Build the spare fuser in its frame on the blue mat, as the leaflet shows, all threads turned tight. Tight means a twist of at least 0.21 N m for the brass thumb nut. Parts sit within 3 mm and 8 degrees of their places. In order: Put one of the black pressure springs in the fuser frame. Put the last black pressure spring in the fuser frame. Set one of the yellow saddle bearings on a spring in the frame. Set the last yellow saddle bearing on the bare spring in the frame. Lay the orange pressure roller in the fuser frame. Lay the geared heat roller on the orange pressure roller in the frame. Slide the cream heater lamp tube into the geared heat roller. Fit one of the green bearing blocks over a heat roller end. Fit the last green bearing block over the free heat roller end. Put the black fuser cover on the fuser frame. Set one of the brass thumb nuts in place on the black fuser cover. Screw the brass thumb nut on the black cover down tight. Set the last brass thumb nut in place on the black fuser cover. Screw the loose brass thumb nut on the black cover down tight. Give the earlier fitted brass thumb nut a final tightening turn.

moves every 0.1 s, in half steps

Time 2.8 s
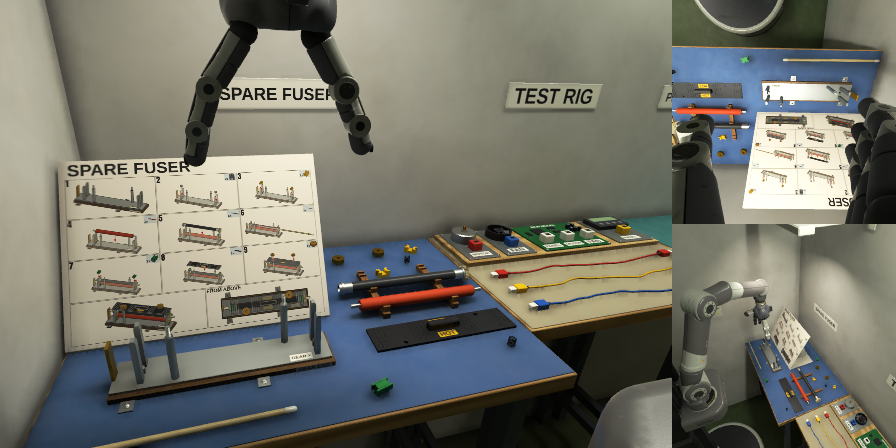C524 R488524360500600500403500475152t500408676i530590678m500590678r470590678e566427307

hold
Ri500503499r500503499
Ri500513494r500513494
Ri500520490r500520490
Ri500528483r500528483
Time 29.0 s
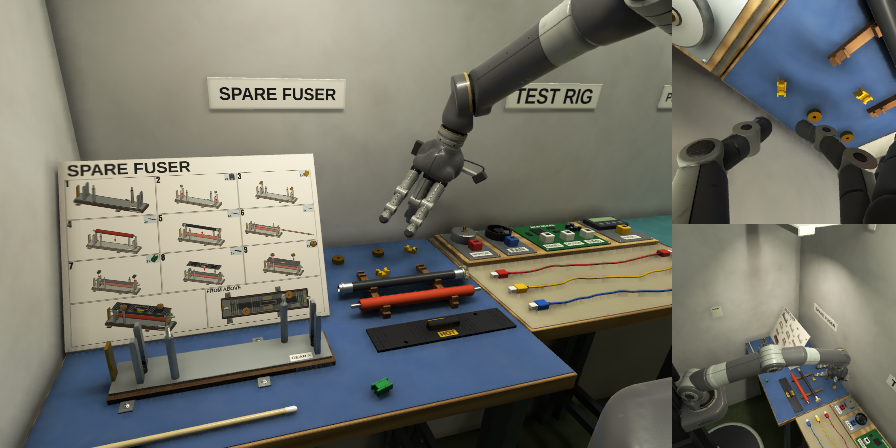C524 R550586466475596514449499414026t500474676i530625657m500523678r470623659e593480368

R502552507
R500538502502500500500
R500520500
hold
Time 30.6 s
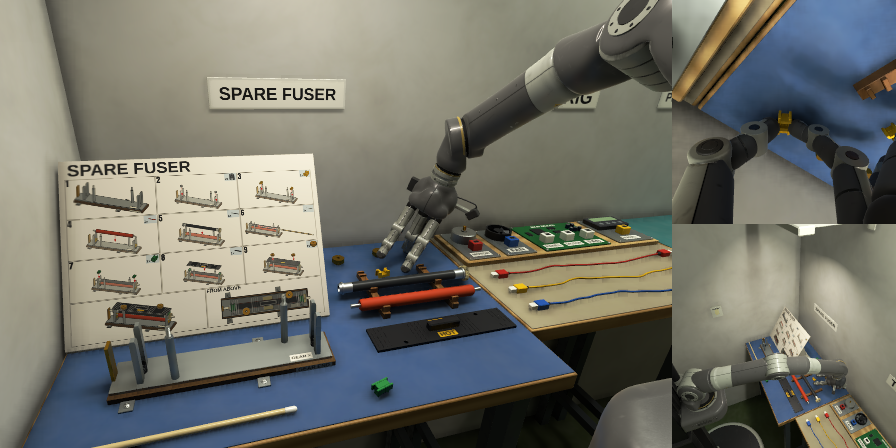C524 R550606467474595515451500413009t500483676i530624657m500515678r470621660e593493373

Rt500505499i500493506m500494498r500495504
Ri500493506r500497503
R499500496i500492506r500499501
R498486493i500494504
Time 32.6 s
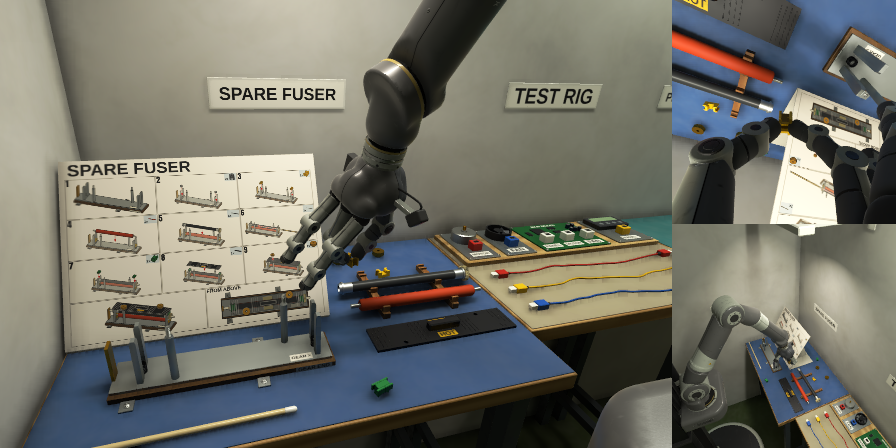C524 R510578397483595525418500442007t500484675i530606671m500515678r470606670e565438330

R455502423500534500500e447486448
R453502422500534500500e449488448
R454504427500532500500e450492452
R463504435498530500500
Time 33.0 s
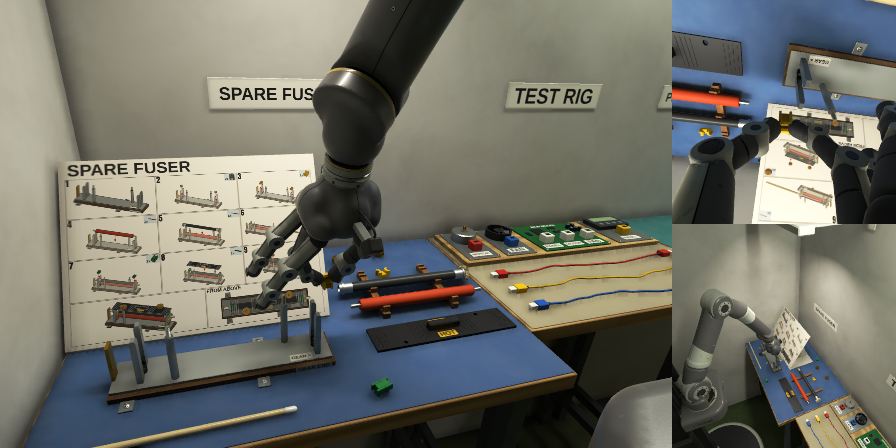C524 R500578380489595528407500464007t500484675i530606671m500515678r470606670e553435319

R473510452499522498500
R486522474500510498500
R494522490500504500500
Rt500503499m500495498
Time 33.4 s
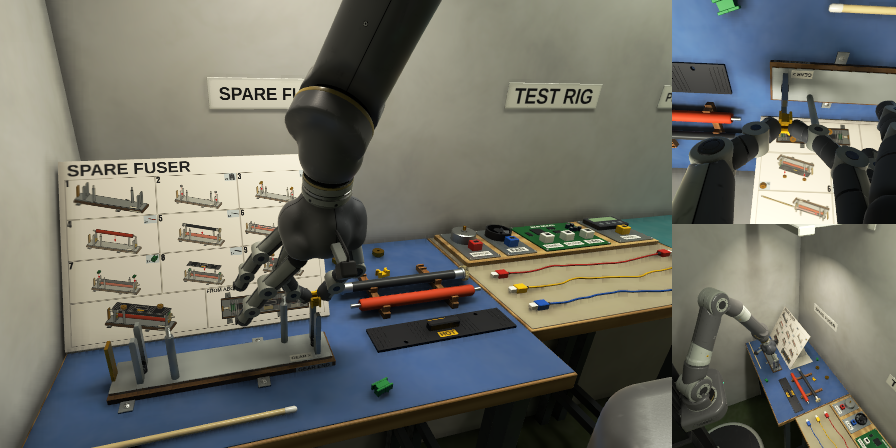C524 R497582375492595529404501472007t500484675i530606671m500515678r470606670e546437315

Ri500502499m500496499r500502499
R500500500i500503498r500503499
Ri500503498r500503498
R502502500r500502499
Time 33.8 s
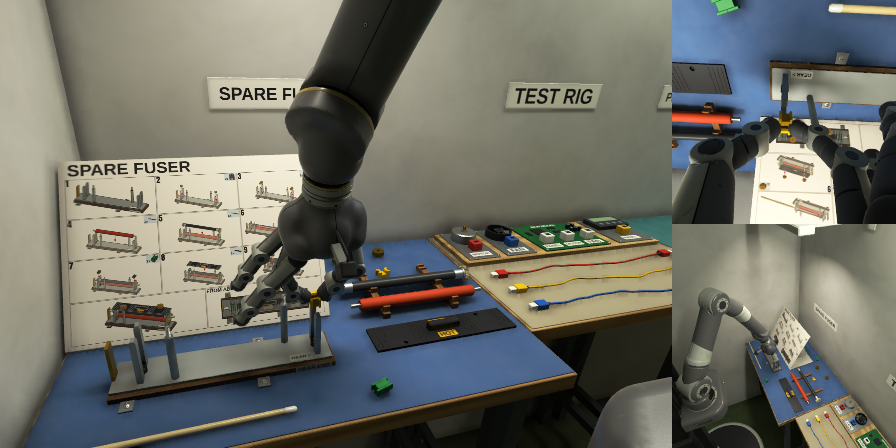C524 R497582375492595529404501472008t500484675i530609669m500515678r470608669e546437315

R502504499500498500500
R502516499
R502532500
R500546500
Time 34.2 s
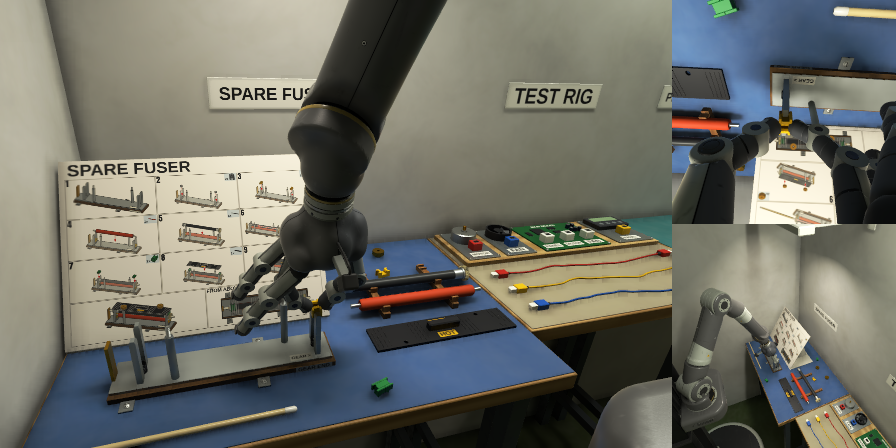C524 R497587375492595529404501471008t500484675i530609669m500515678r470610668e544439316

R500556500
R500552500
R500538500
R500522500
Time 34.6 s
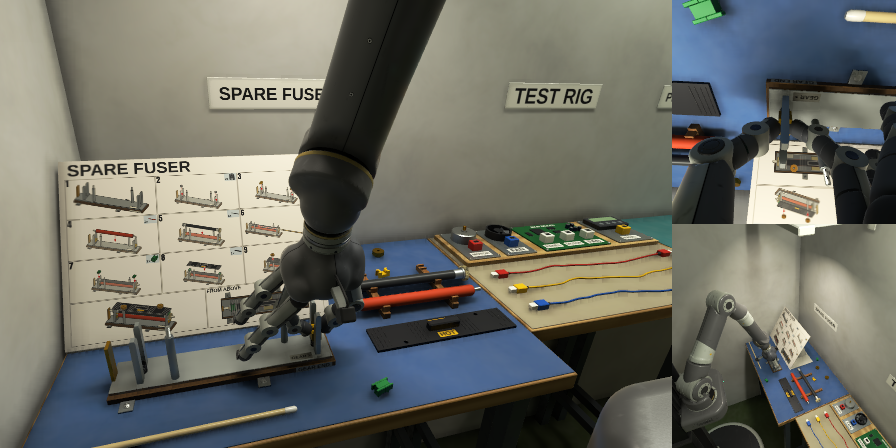C524 R497598375492595529404501471008t500484675i530609669m500515678r470610668e536445318

hold
hold
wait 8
Ri500501499
R500498500t500501500m500498500
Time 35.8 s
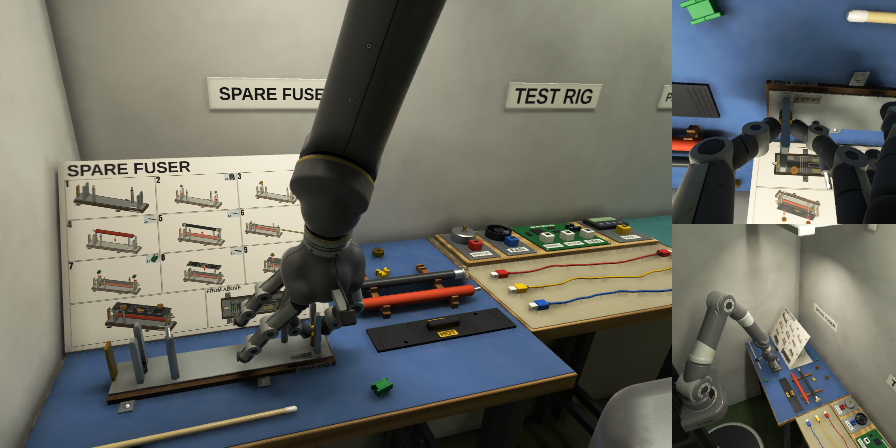C524 R497598375492595529404501471008t500484675i530609669m500515678r470610668e535445319

Rt500499500i500500501m500501500
R500494500t500498500i500500501m500502500
R500480500t500497500m500503500
R500464500t500496500i500501499m500504500
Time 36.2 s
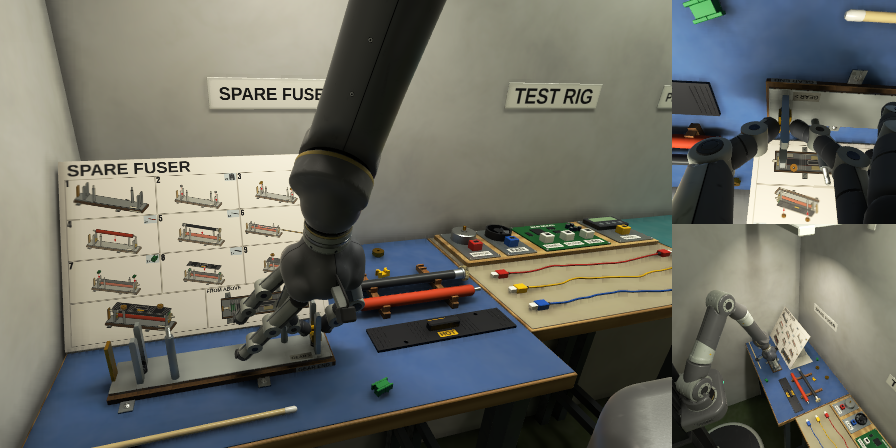C524 R497597375492595529404501471011t500483676i530610669m500517678r470610668e536444318

R502444500t500495500i500505496m500504500r500505496
R504432501r500510493
R517444506498506500500t500495500i500515488m500504500r500512491
R533470515494512499500t500496500r500509493
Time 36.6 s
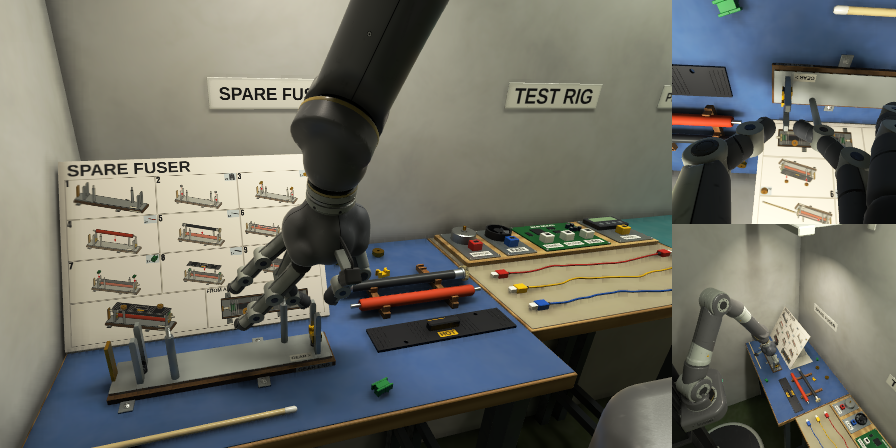C524 R499583375492595529404500473020t500478676i530613667m500521678r470619662e546437316

R559490529488518497500i500511491r500505495
R583498539484526496500t500498500r500503497
R602498546480534497500i500502498
R611500550478536499500
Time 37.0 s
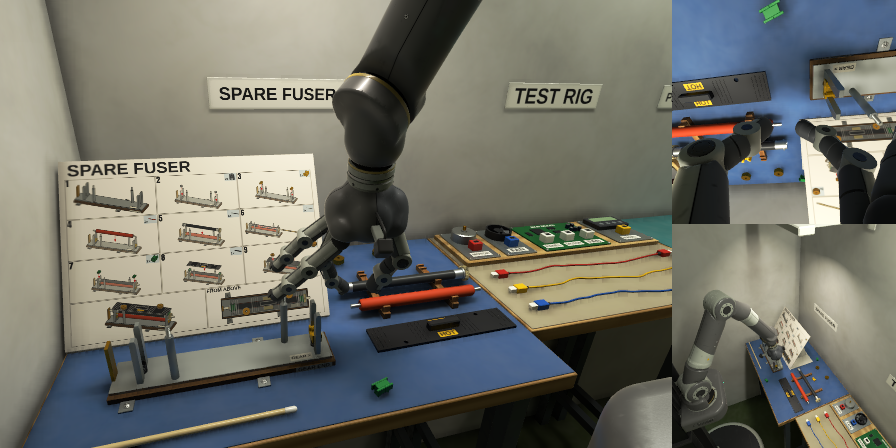C524 R516582383499598519400501492026t500475676i530623658m500523679r470624657e557436323

R614502555477538500500
R607502560477540502500i500503497
R581506572476540504500
R546510588476540504500
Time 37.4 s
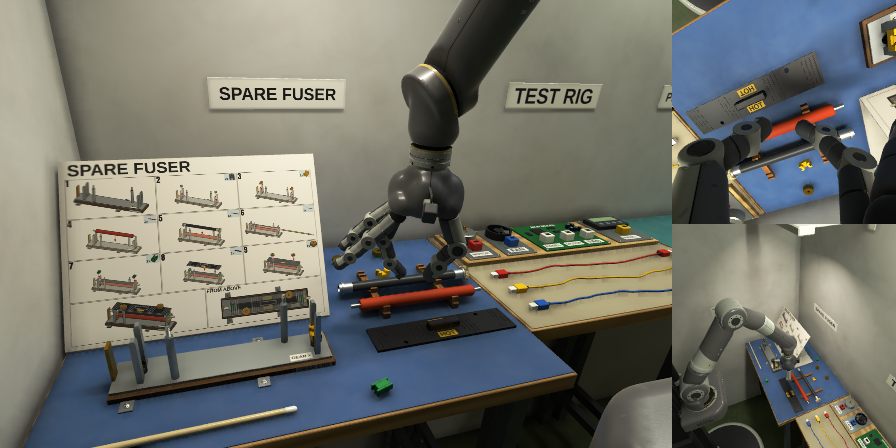C524 R539582396500600501402500522026t500474676i530622659m500523679r470624657e569441336

R510516601478538507500
R485520608480538507500
R476520605482536508500
R472518602485534511500
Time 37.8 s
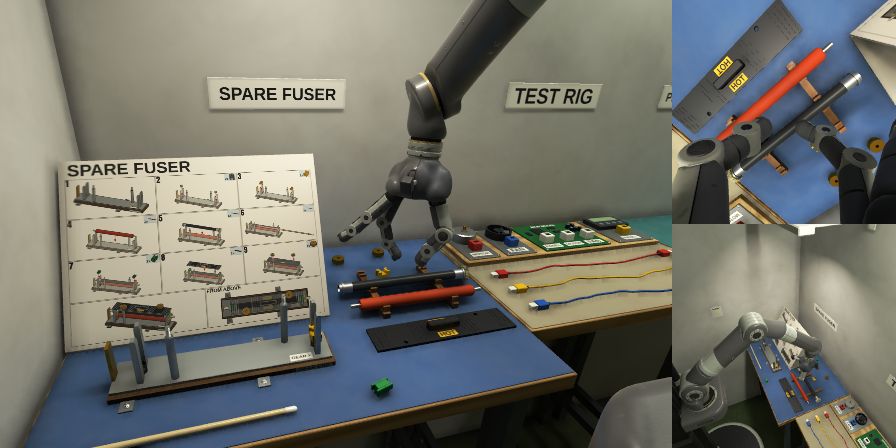C524 R537586419493599485413501549026t500474676i530622659m500523679r470624657e570459355

R474516595487532511500
R479516585489528512500
R482520565494522509500
R488526538497514505500
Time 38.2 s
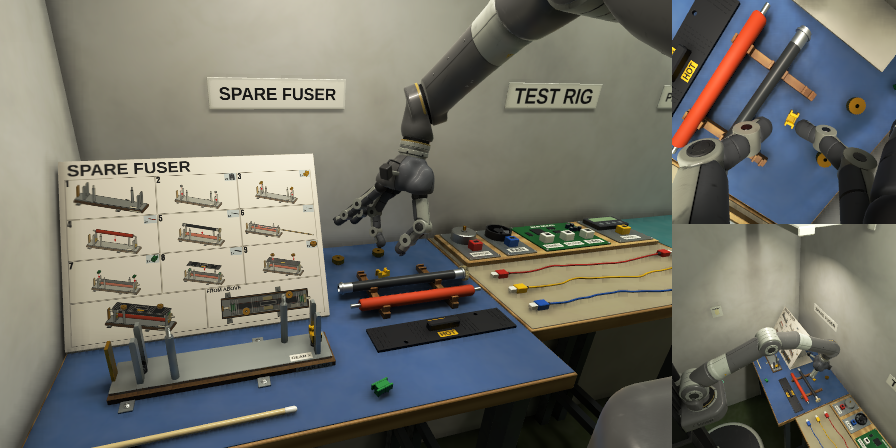C524 R532590437482596478425501566026t500474676i530622659m500523679r470624657e570480367

R496524516
R499512506r500501500
hold
hold
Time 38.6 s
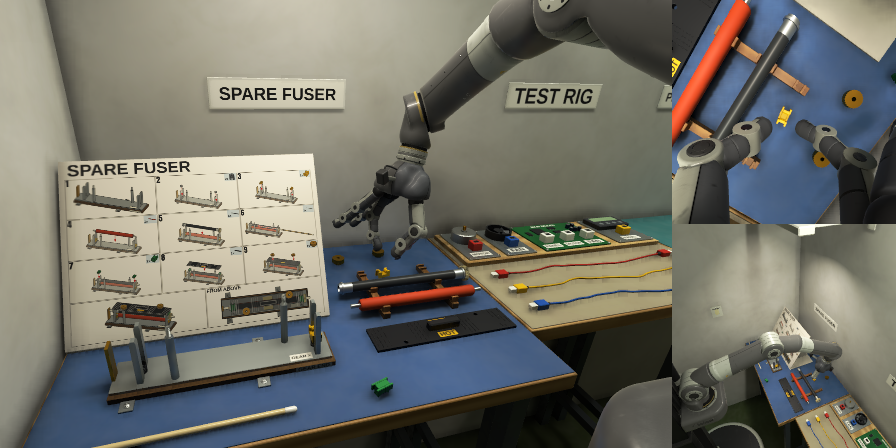C524 R532593439480595478427500568026t500474676i530622659m500523679r470625657e570484369

hold
R500514500
R500530500
R500542500
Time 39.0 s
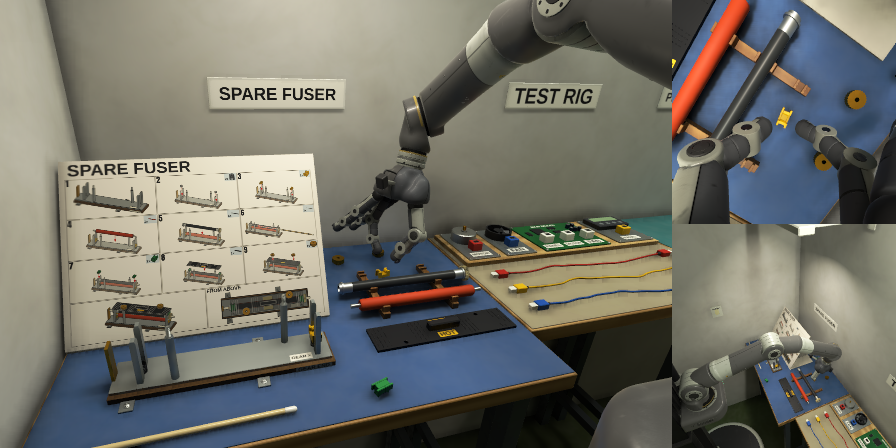C524 R532597439480596478427500568026t500474676i530622659m500523679r470625657e570486369

R500542500t500504500i500503497m500495500
R500538498t500510500m500494500
R500528500t500505500m500494499
R500518500t500505500i500503497m500494499
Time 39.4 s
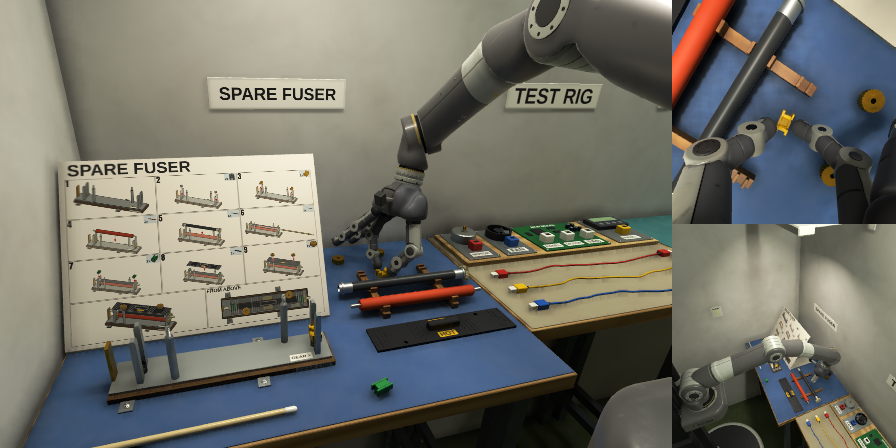C524 R531605439480596478427500568015t500480676i530622660m500518678r470625657e569491371

Rt500501500i500503497m500497499
Rt500504499i500500499m500494498r500497503
Ri500497502r500493506
Ri500497503r500493506
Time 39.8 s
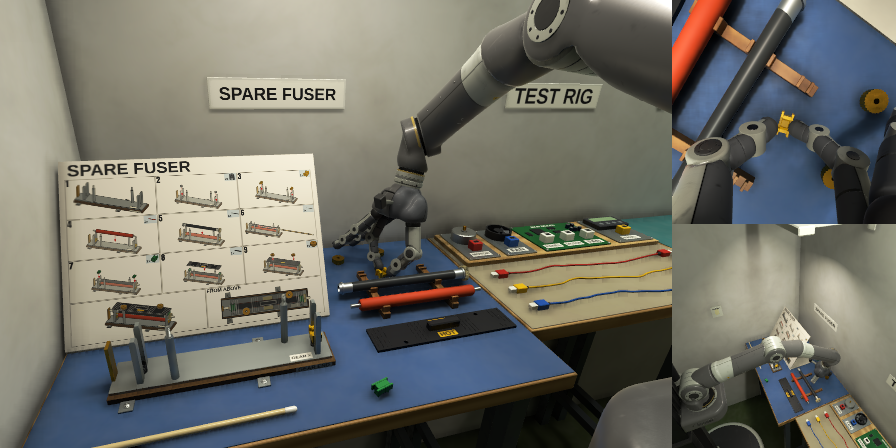C524 R532606439480596478427500568011t500481676i530617663m500515677r470622659e569491371

R500502502i500498501r500493505
Rr500494505
R500500500i500498501r500494504
R500484500i500494504r500494504
